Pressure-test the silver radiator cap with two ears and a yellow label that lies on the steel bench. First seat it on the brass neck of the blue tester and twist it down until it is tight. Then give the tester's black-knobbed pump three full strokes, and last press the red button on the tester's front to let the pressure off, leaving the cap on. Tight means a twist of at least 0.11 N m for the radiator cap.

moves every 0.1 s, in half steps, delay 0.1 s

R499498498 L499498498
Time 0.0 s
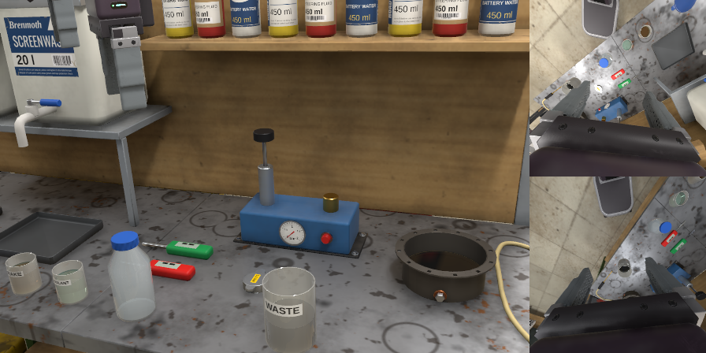C521 R453538422501600500458501591094e421440377 L415527487500600500458500591094e370435446

R499502498 L499500498
R499508498e500508500 L499508498e500508500
R498516496e499518498 L498516496e499518498
R498524496e499528498 L498524496e497528499
R499532498e499534498 L499530498e499534498
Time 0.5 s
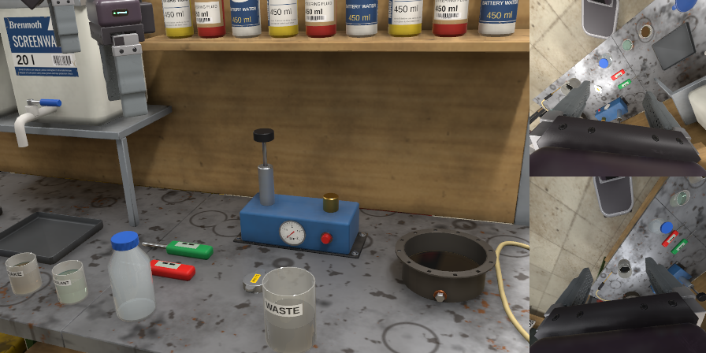C521 R453540422501600500458501591094e421441377 L415530487500600500458500591094e371437446

R499540498e500540500 L499538498e500540500
R499546498e501542502 L499546498e503542501
R499550498e502544504 L499552498e503542503
R499548498e502544504 L499548498e503542501
R499542498e500542500 L497542499e500542500
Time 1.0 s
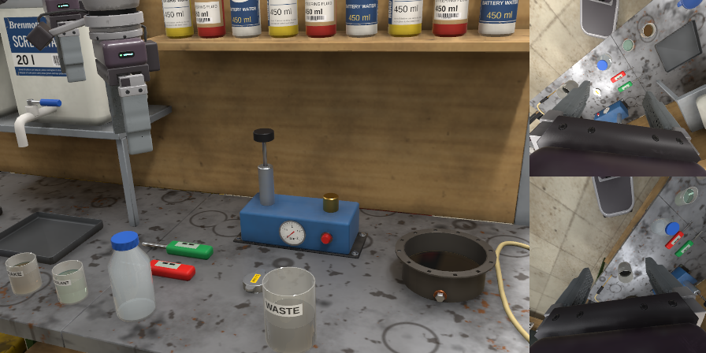C521 R453553422501600500458501591094e421452378 L415542487500600500458500591094e371447446

R497538499e499540498 L497538497e499542498
R497540497e500540500 L498538496e499542498
R498542496e500542500 L499540498e500542500
R499538498e499542498 L499540498e500542500
R499538498e499542498 L499540498e500542500
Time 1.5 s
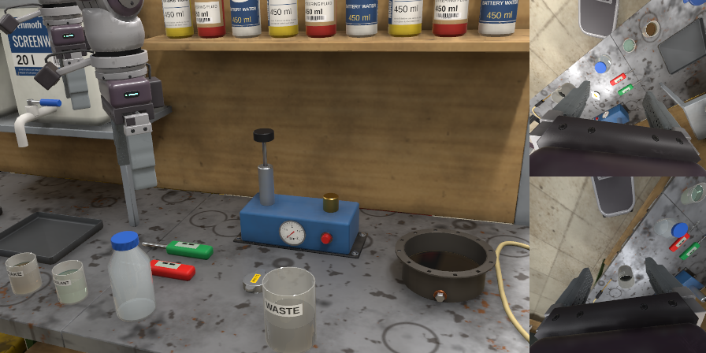C521 R453565422501600500458501591094e421466378 L415555487500600500458500591094e371461446

R499540498e500542500 L499538498e499542498
R499542498e500542500 L498540496e500542500
R499540498e500542500 L498540496e499542498
R499540498e500542500 L499542498e500542500
R498540496e499542498 L499540498e500542500
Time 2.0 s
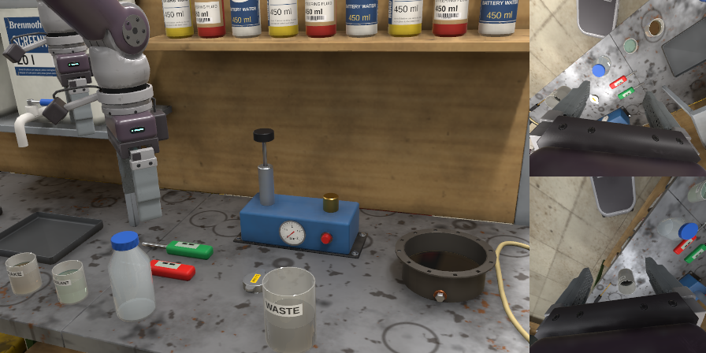C521 R453577422501600500458501591094e421477378 L415566487500600500458500591094e371472446

R499540498e499542498 L499540498e500542500
R499542498e500542500 L499540498e500542500
R497544499e501542502 L497542499e500542500
R499538498e499540498 L497538499e499542498
R499540498e499542498 L499540498e499542498
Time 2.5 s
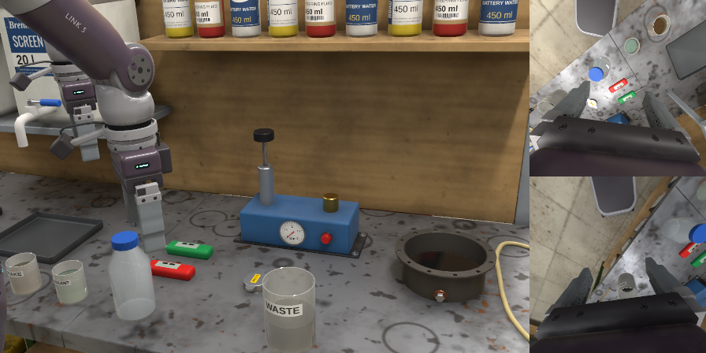C521 R453587422501600500458501591094e421487378 L415576487500600500458500591094e371482446

R498540496e499542498 L498540496e500542500
R499540498e500542500 L499540498e500542500
R499540498e500542500 L499540498e500542500
R499542498e500542500 L499540498e500542500
R499540498e500542500 L499540498e500542500
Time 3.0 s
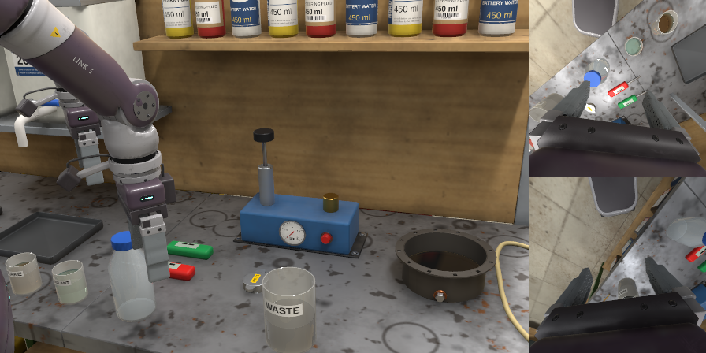C521 R453598422501600500458501591094e421498378 L415588487500600500458500591094e371493446

R499540498e500542500 L499540498e500542500
R497536499e497540497 L499536498e497542497
R497528499e495538493 L499528498e493542494
R498520496e496528495 L499518498e496530495
R499510498e499514498 L498510496e499514498
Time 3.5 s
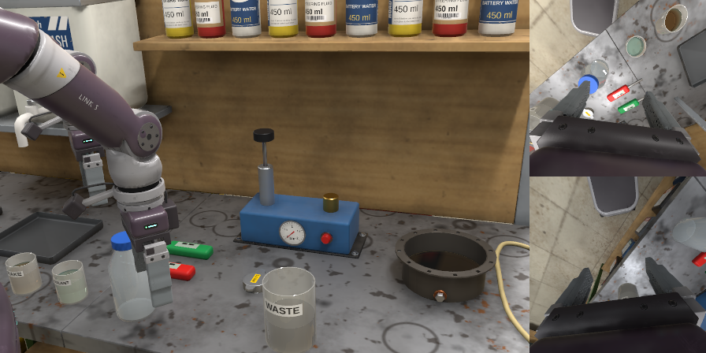C521 R453608422501600500458501591094e421509377 L415597487500600500458500591094e371504446

hold
R499502498 L497502499
hold
L499500498
hold
L507498497503500497500
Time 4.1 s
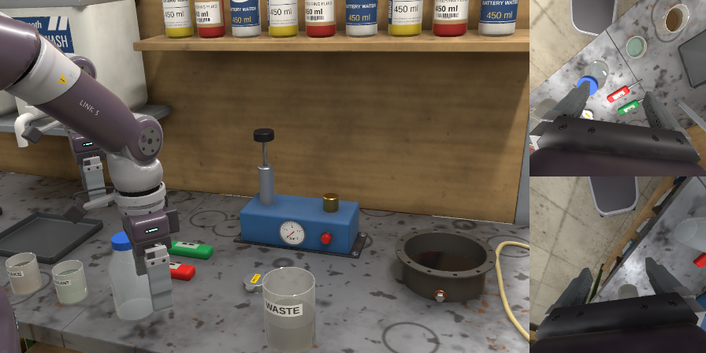C521 R453609422501600500458501591094e421511377 L415598487500600500458500591094e370506446

L526498500507502491500
L548498500513504484500
L569498499518504475500
L584496500520504470500
L591496501518504466500
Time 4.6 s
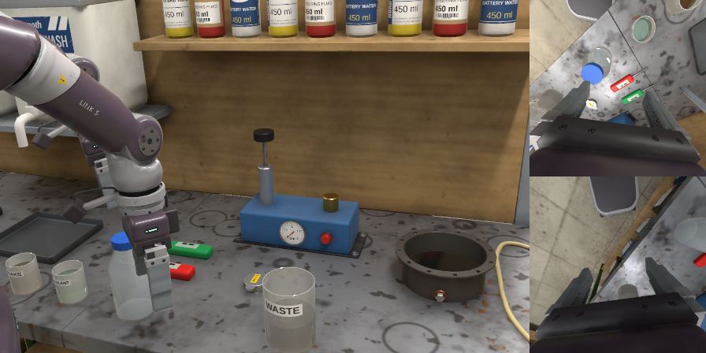C521 R453609422501600500458501591094e421511377 L424598487511599509459496591094e371506445

L594496502517502463500
L596496501514502462500
L600498500512502462500
L601504499512500462500
L604510500512500460500
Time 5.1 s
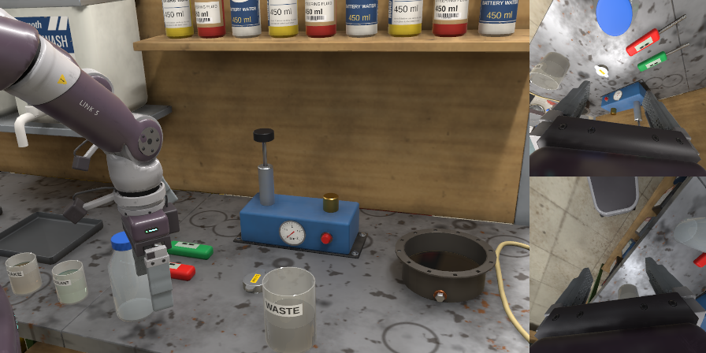C521 R453609422501600500458501591094e421511377 L450598488540589523460495591094e377507447

L606518499509502459500
L605530497508502462500
L598546496510500466500
L584560500510496472500
L569576504510486478500
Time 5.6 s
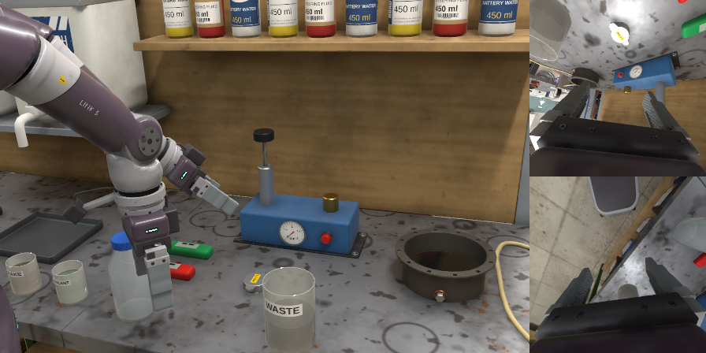C521 R453609422501600500458501591094e421511377 L478605490566569530459500591094e396514453

L550588505508476484500
L529598507506470489500
L514594507506472493500
L503576503503478497500
L498552501501484497500
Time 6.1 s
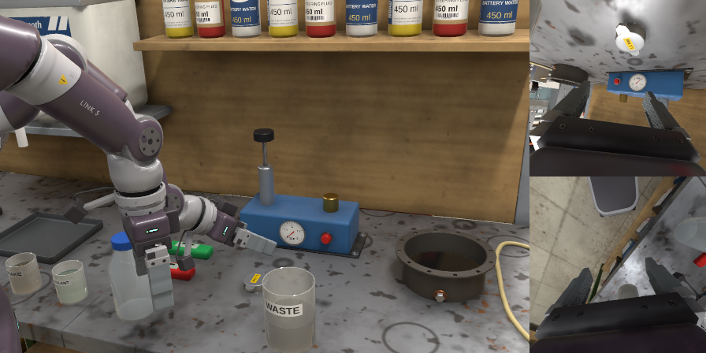C521 R453609422501600500458501591094e421511377 L490629492566558548441500581094e422533455

L496524500
L497506499
hold
hold
hold
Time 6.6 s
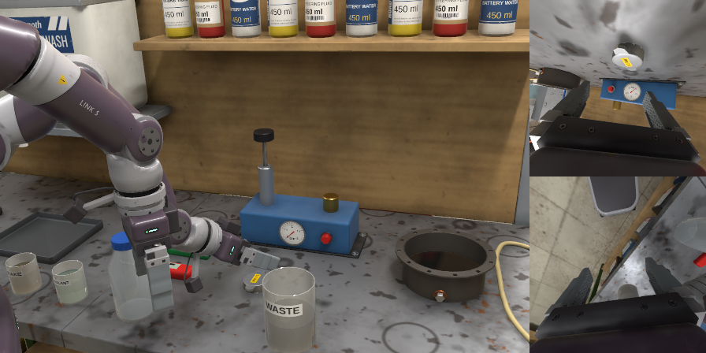C521 R453609422501600500458501591094e421511377 L490636492563557553436500577094e427539454

hold
L497496499
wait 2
L499498498
hold
L499500498
L498514501
L497534503
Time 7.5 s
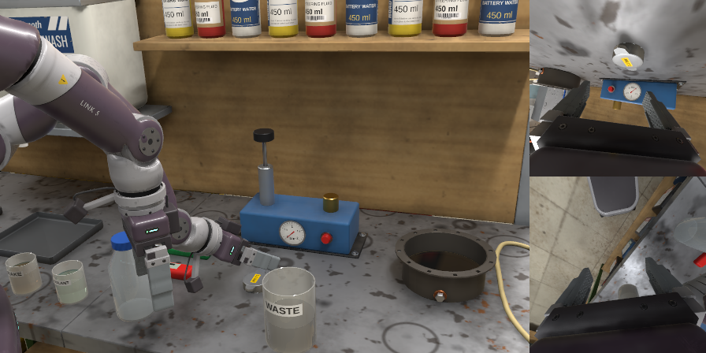C521 R453609422501600500458501591094e421511377 L490636492563557553436500577094e427539454

L495546504
L495546504
L495540504
L496532502
L496522500
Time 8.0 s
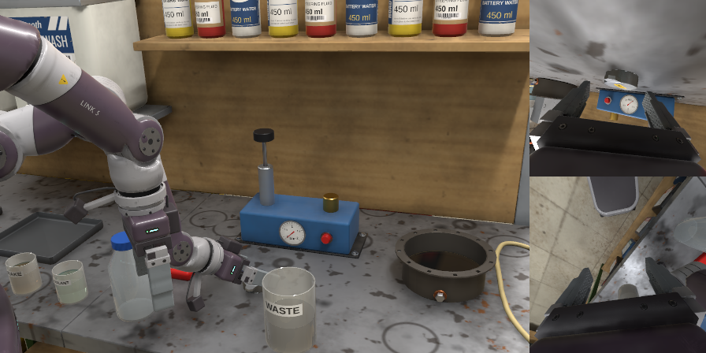C521 R453609422501600500458501591094e421511377 L490648493563557553436500577094e432548456

L498510501
L498504501
hold
hold
L497498499500500500460
L497498499500500500460
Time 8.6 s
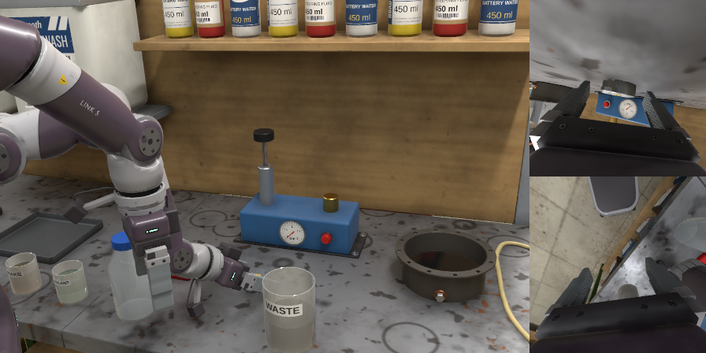C521 R453609422501600500458501591094e421511377 L489651494563557553436500577094e433551457

L499498498500500500460
L499498498500500500475
hold
hold
L497496499
L501478502500506500500
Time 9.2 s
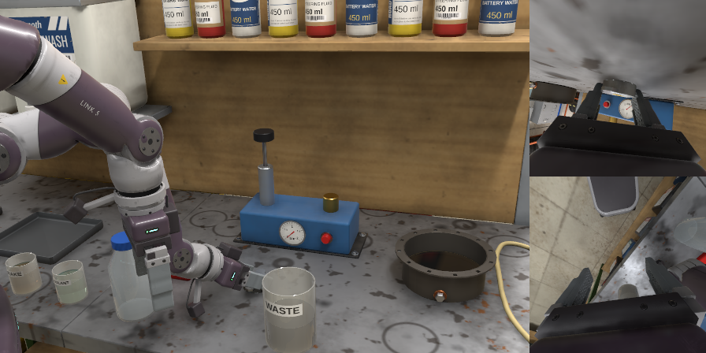C521 R453609422501600500458501591094e421511377 L489651494563558553436500577053e433551457

L507456506501514502500
L515436511497522503500
L525424518494528507500
L533420527493528509500
L539422536492524512500
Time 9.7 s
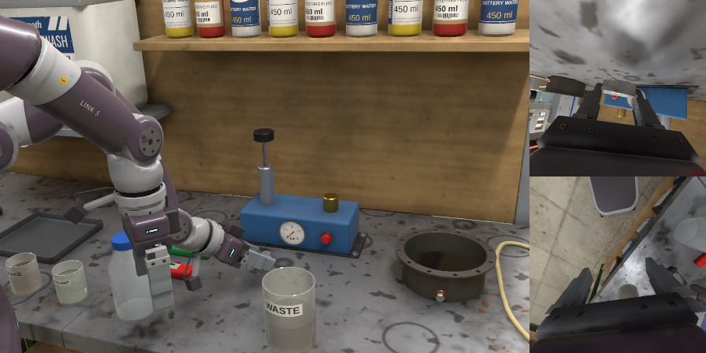C521 R453609422501600500458501591094e421511377 L493639496568560542448500585053e426541461

L545428546493514514500
L550436553495502515500
L555444555496496512500
L561452559497494508500
L565462562499492503500
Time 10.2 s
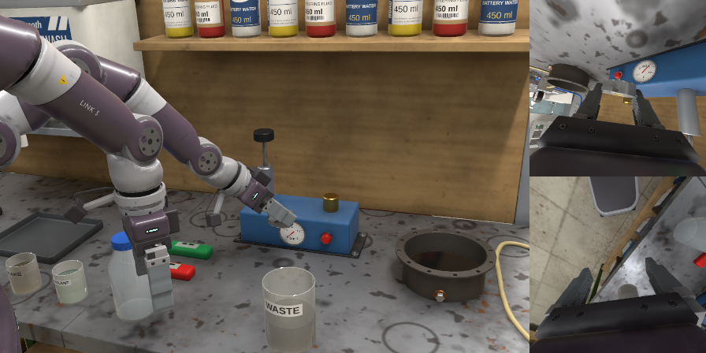C521 R453609422501600500458501591094e421511377 L507620511563571531456500590053e422537468

L566470566501490497500
L564480566506484489500
L563490563510478483500
L560498555512476482500
L556504550514476481500
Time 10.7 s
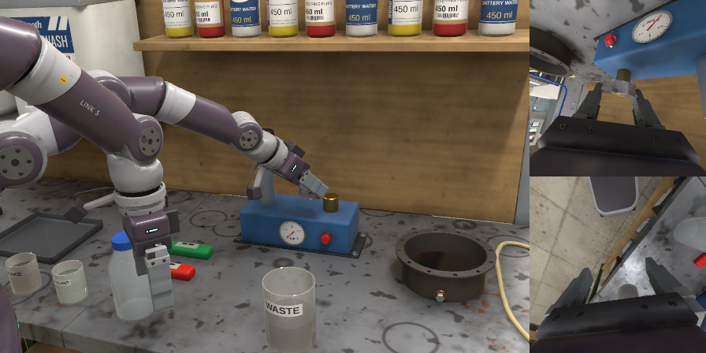C521 R453609422501600500458501591094e421511377 L523615527562568540446500584053e430551473

L542506539513480484500
L530506524508486488500
L515502511
hold
L500500496
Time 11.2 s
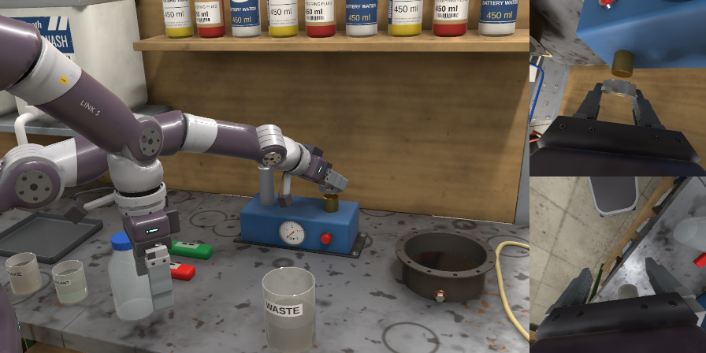C521 R453609422501600500458501591094e420511377 L533617537561558554433500575053e436570474

hold
L498498496
hold
L497500497501500497500
L494504496503500497500
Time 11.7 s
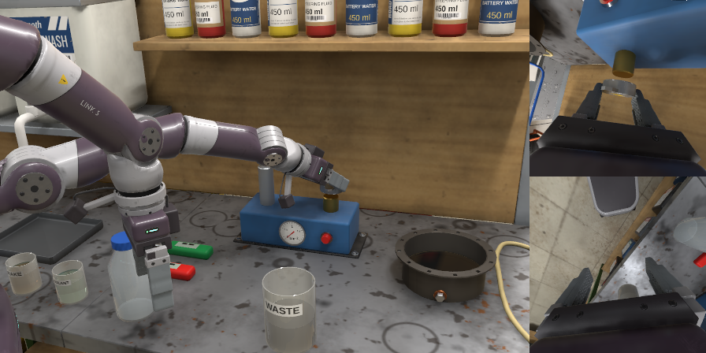C521 R453609422501600500458501591094e421511377 L533617537561558554434500575053e437570474

L492506497505500496500
L493506494
L493506494503500497500
L494508496505500496500
Re502500499 L496508495503500497500e502500499
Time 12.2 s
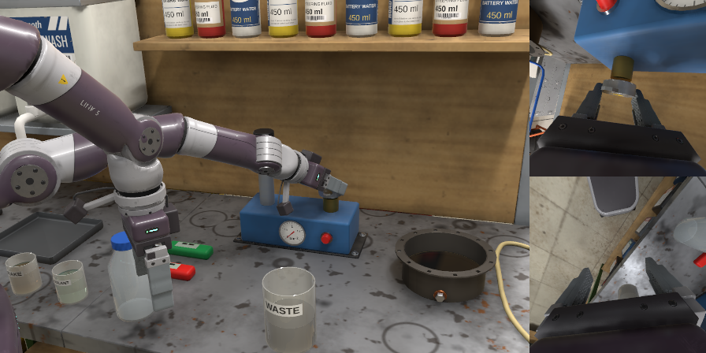C521 R453609422501600500458501591094e421511377 L532619536563554556434500575053e436568474

L498504496
L499504498
L500502500
L498502501498500501500
L498504501497500503500
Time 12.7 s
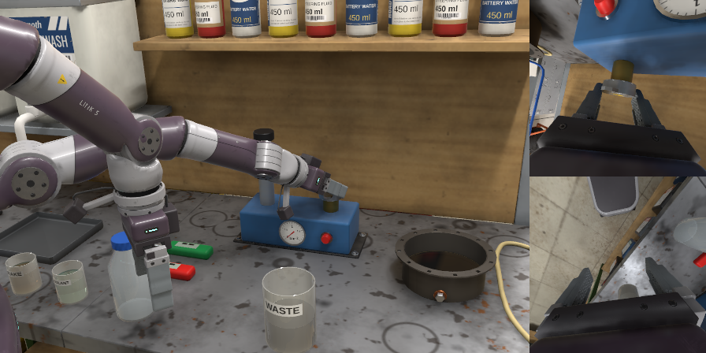C521 R453609422501600500458501591094e421511377 L532621536563553557434500575053e436569473

L498508501496500506500
L498512501496500506500
L497516499495500504500
L497520499
L500500500500500500500
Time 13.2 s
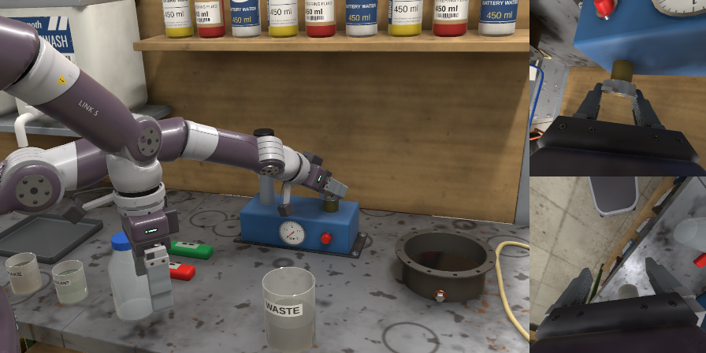C521 R453609422501600500458501591094e421511377 L532621536562556555434499575053e437571474

L500488500500500500500
hold
hold
hold
hold
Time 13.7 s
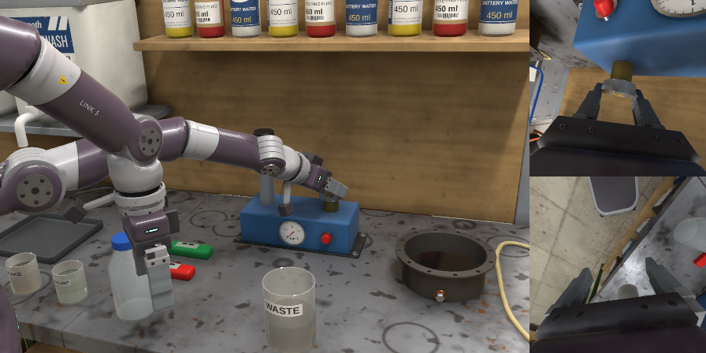C521 R453609422501600500458501591094e421511377 L532621537561557555433499575053e437571474

hold
L498500496
L497502497
L497504497
L497506499
L497508499498500501500
L497506497497500503500
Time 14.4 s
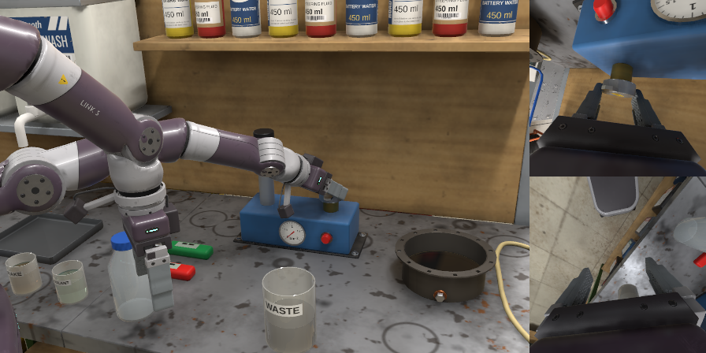C521 R453609422501600500458501591094e421511377 L532622537561557555433499575053e437571474

L497506497497500503500
L498506496497500503500
L497504497
L498504496498500501500
hold
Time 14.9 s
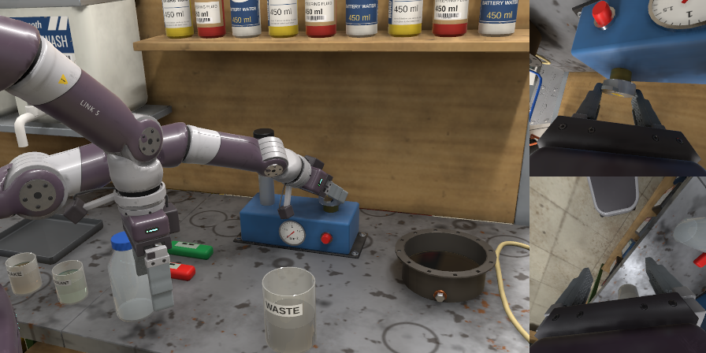C521 R453609422501600500458501591094e421511377 L532624537560560554433500575053e437574475

hold
hold
L498502496498510501500
L500502494498520501500
L500502494497530499500
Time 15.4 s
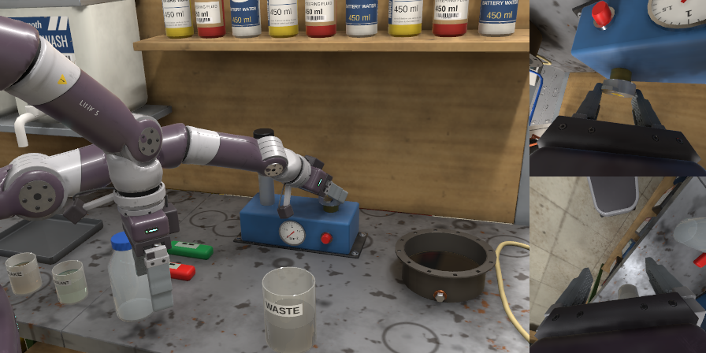C521 R453609422501600500458501591094e421511377 L532624537561560552436500577053e437574475

L500502494497536499500
L500502494498536501500
L500502494498536501500
L500500494500530500500
L500500494500522500540
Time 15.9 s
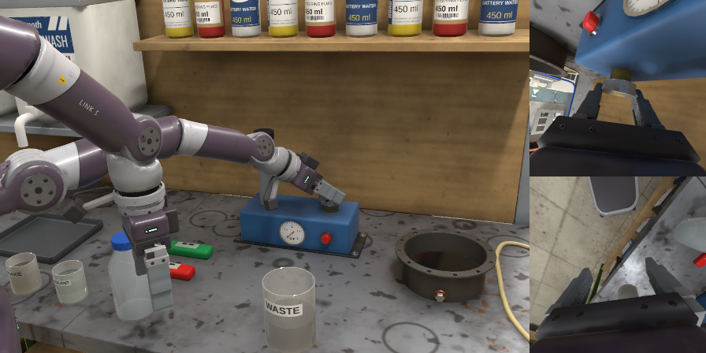C521 R453609422501600500458501591094e421511377 L533624536575561526466501594053e433575483

L500500494500512500540
L498500494500504500537
hold
L497494497
L495484487501498502500
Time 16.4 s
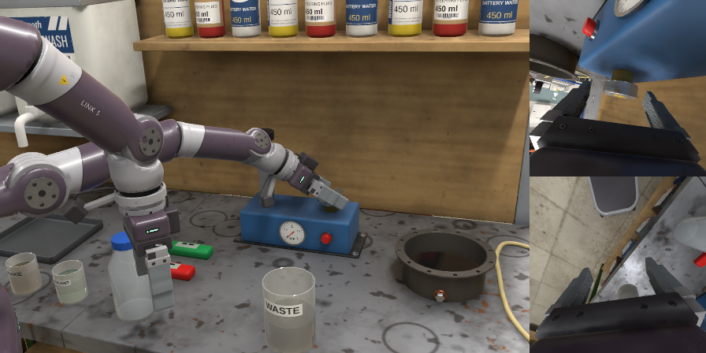C521 R453609422501600500458501591094e421511377 L533625535577561520474501596094e432577484

L492474475500498504500
L492468456499500507500
L495470441497500508500
L496478434497498508500
L498488434499498507500
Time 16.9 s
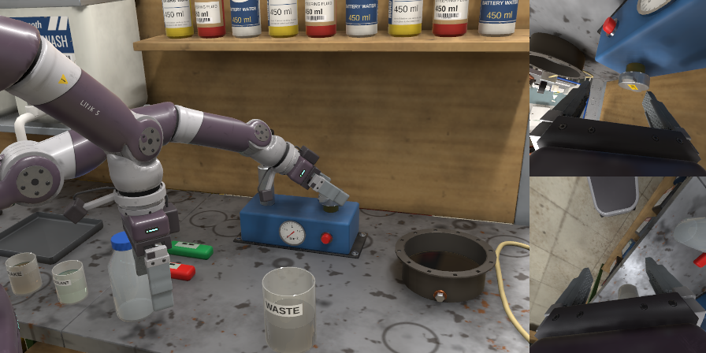C521 R453609422501600500458501591094e421511377 L532619527574564521473501596094e432564480

L500500442499500509500
L500510452499500507500
L499518466499500507500
L499520477499500507500
L499520487498500505500
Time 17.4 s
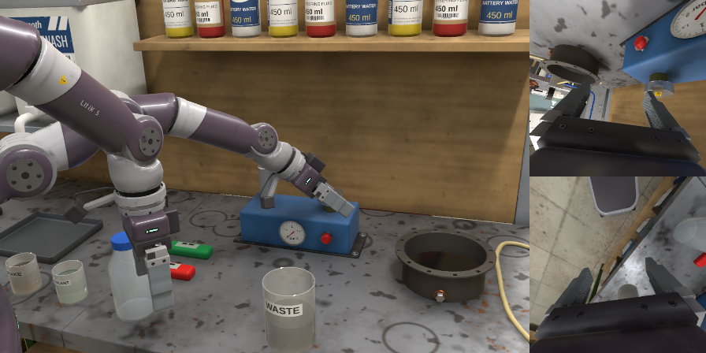C521 R453609422501600500458501591094e421511377 L533620514570569521472500596094e433558472

L498520496
L490512502
L480502504
L472496510500502500500
L469498515
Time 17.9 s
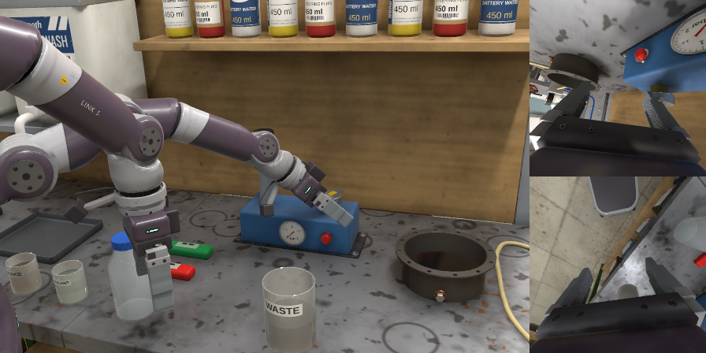C521 R453609422501600500458501591094e421511377 L532624513568570520472500596094e434558472

L475498519498502501500
L480498524500502500500
L485498526502504499500
L489498526501504497500
L493498525501502493500
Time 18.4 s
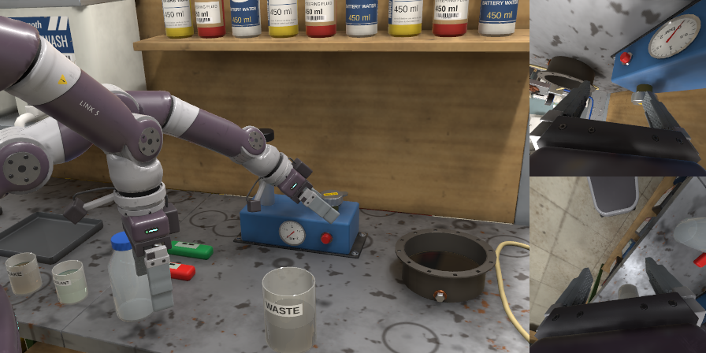C521 R453609422501600500458501591094e421511377 L526624518569570518474500597094e431555476

L495498524502502490500
L498500522503502492500
L502500521501502493500
L503500518501504491500
L505498517501506491500
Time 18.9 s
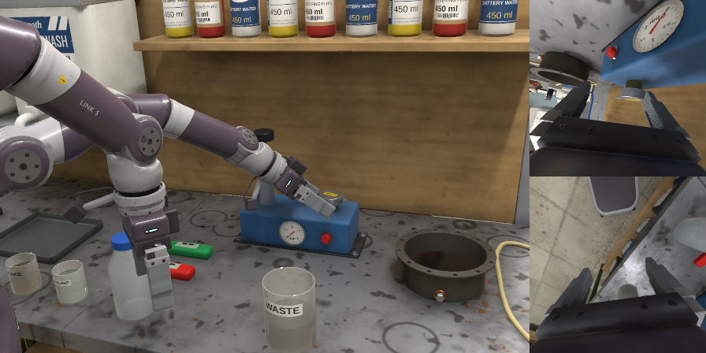C521 R453609422501600500458501591094e421511377 L525624525574565518476500597094e429558480

L509498516501506493500
L511498511501506493500
L509498507501504493500
L506498504500502494500
hold
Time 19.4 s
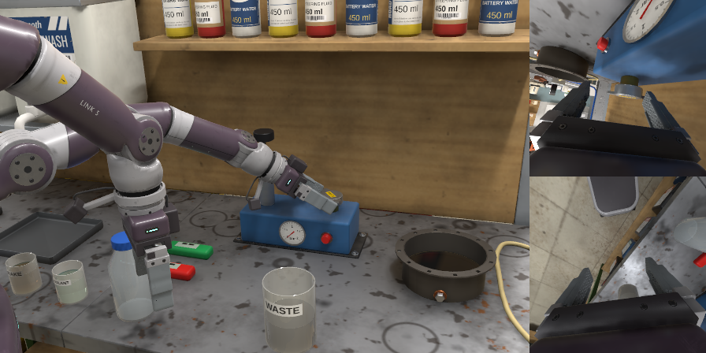C521 R453609422501600500458501591094e421511377 L528624529579560515482500598094e429564483

hold
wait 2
L498498496
L498498494
hold
hold
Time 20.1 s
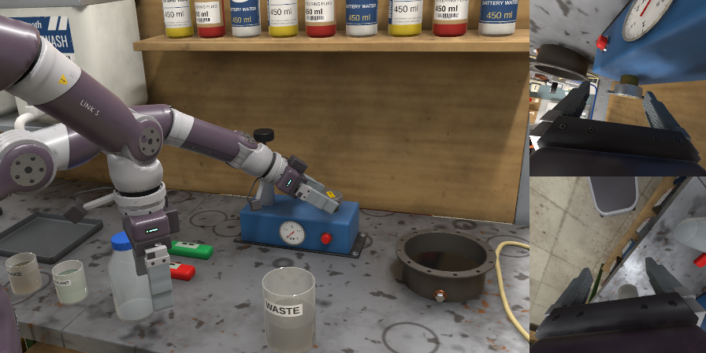C521 R453609422501600500458501591094e421511377 L528624529580558514482501598094e429564483

hold
L502498499501502497500
L507498501502504495500
L509498501501506493500
L511498500501504493500
L513498499500502496500
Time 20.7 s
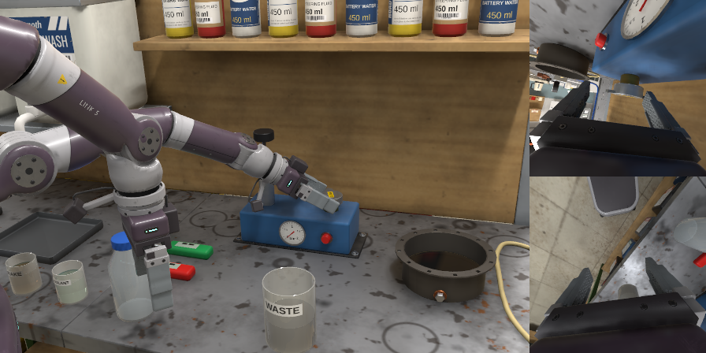C521 R453609422501600500458501591094e421511377 L529624530582555513484500599094e429568484

L514498496500502496500
L511500495
L510502492
L510502492
hold
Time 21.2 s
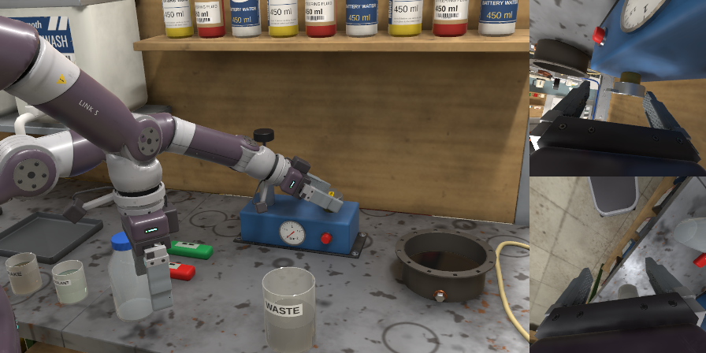C521 R453609422501600500458501591094e421511377 L531624531584553513484500599094e430570484

L505502491
hold
hold
L500482494497498503500
L494460496496492506500
L482428499497486508500
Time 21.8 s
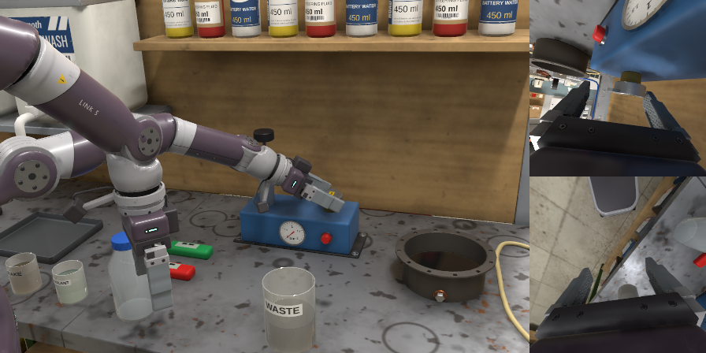C521 R453609422501600499458501591094e421511377 L532623530583554514483500598094e430569484

L470404500496480510460
L461394499495478513460
L457396501495478513460
L453404511495476513460
L446410522494474516460
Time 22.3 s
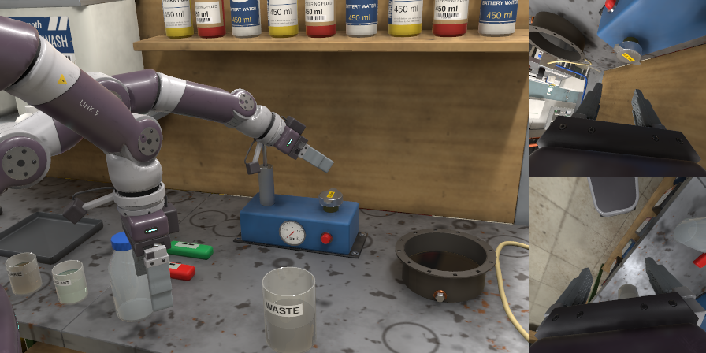C521 R453609422501600500458501591094e421511377 L525600531574562525466502594047e425548478

L435422536494474516482
L425436549494474516500
L414462560494474516500
L413484562495474515500
L425504549496480512500
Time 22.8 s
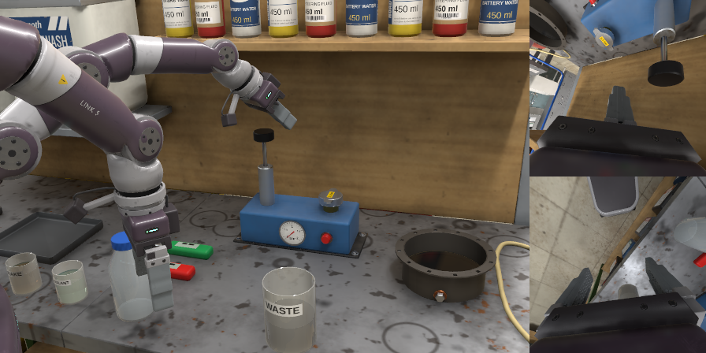C521 R453609422501600500458501591094e421511377 L507582541558572536445502583000e418538478

L446512531497486508500
L469510515
hold
L497498497501498502500
L498498496
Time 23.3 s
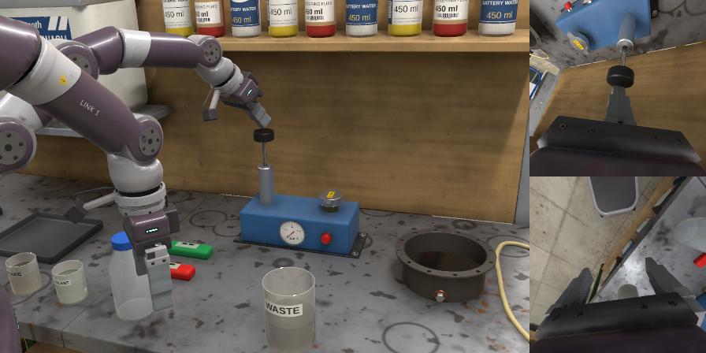C521 R453609422501600500458501591094e421511377 L495584549550577540436501577000e414536480

hold
L498502496
L497522497
L496544495
L496558495
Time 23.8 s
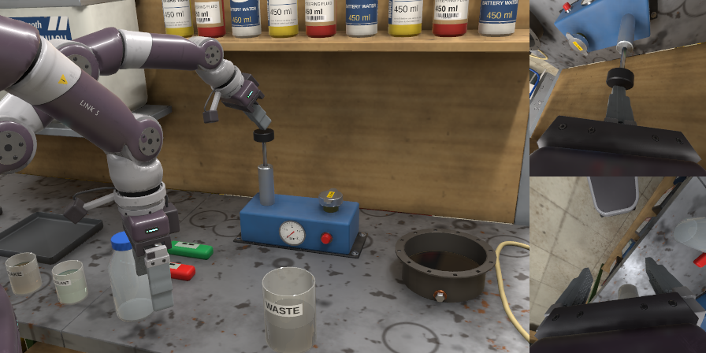C521 R453609422501600500458501591094e421511377 L495587549549577541436501577000e414536480

L497562497
L497556497
L497546497
L497538497
L497530497
